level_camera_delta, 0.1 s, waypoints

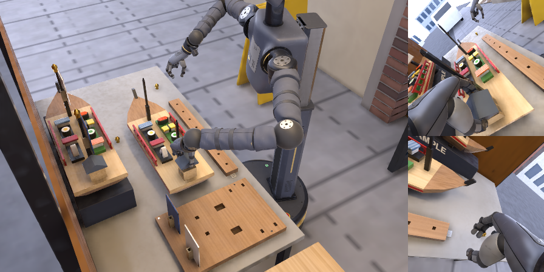R -153 1092 1680, 0 100 0, -99 0 -15, 30, tips 15 24 124, 24 69 125, 6 70 125, -10 40 66, -21 39 60. L -82 1066 1047, 0 100 0, 49 0 -87, 53, tips 15 -12 124, 24 -79 125, 6 -79 126, -10 -43 56, -22 -42 51. Base. Camera 1205, -1 67 74, 100 1 0

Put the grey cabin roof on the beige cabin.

R500501499500500500499t500500500i500500500m500500500r499500500l500500501 L500503499500500500486t501481498i499509499m499510498r500499500l500500500 B500500500
